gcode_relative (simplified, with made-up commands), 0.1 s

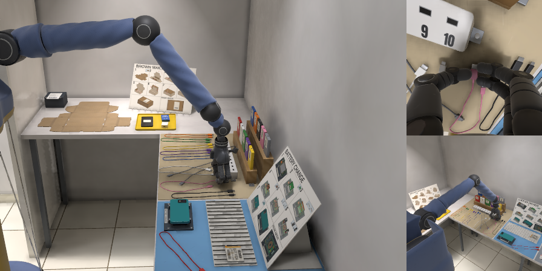R 40 -1126 14, 0 0 -100, -94 -33 0, 8, tips 0 -16 159, 15 14 161, -15 15 161. Base. Camera -1654 -1014 1012, 91 -2 -42, -1 -100 3

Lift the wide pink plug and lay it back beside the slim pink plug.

G91 G1 X1.7 Y-0.9 Z-2.6 A0.0 B0.0 C0.0 S0.0
